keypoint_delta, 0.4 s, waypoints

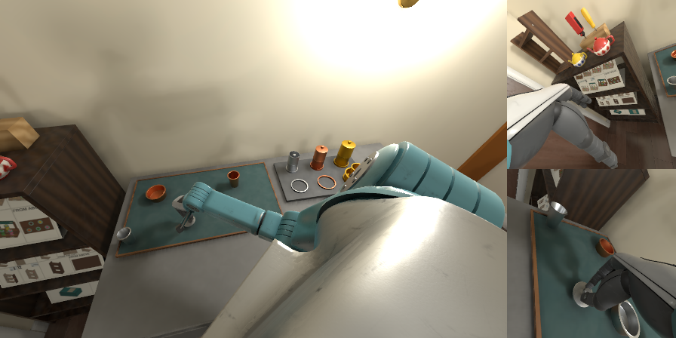R -243 644 386, 0 100 0, -79 0 62, 1, tips 15 35 124, 16 58 126, 6 43 68. L -538 316 15, 0 100 0, 79 0 -62, 96, tips 15 12 123, 21 -106 124, 4 -106 125. Base. Head -52 45. Camera 1486, 0 71 71, 100 0 0

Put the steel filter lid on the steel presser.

R500475501495501502503501497t502512496i502488495m500500496 L500500500 E500500
